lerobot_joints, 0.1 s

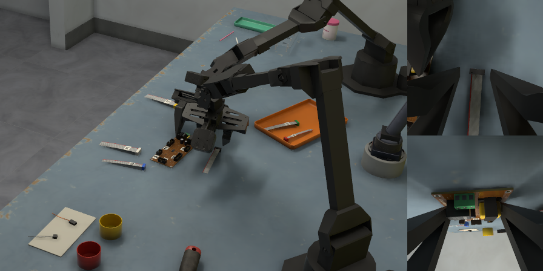R joints 47 55 55 47 35 -64, 475 90 18, 14 75 -65, -98 19 1, 46. L joints 41 25 95 24 47 116, 393 105 33, 0 -38 -92, -100 1 0, 30. Camera 107 1370 857, 21 -82 -53, -95 -29 8
{"right_j1.pos": 46.5, "right_j2.pos": 54.9, "right_j3.pos": 55.1, "right_j4.pos": 46.9, "right_j5.pos": 34.6, "right_j6.pos": -63.6, "right_grip.pos": 69, "left_j1.pos": 40.6, "left_j2.pos": 25.3, "left_j3.pos": 95.4, "left_j4.pos": 23.7, "left_j5.pos": 46.8, "left_j6.pos": 115.7, "left_grip.pos": 45}

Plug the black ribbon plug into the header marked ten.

{"right_j1.pos": 46.5, "right_j2.pos": 54.9, "right_j3.pos": 55.1, "right_j4.pos": 46.9, "right_j5.pos": 34.6, "right_j6.pos": -63.6, "right_grip.pos": 54, "left_j1.pos": 40.7, "left_j2.pos": 25.6, "left_j3.pos": 95.4, "left_j4.pos": 23.7, "left_j5.pos": 46.8, "left_j6.pos": 115.7, "left_grip.pos": 45}
